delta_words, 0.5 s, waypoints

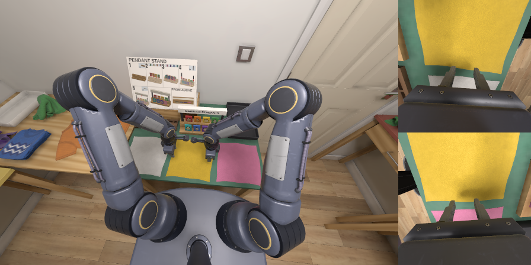R 59 695 324, 0 100 0, 9 0 100, 45. L -149 696 350, 0 100 0, -9 0 -100, 44. Base. Head 5 55. Camera 759, 0 82 57, 100 0 0

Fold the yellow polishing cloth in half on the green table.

R down 49 near 1 tipaway 0 L down 49 near 1 tipaway 0 B500500500 E500500
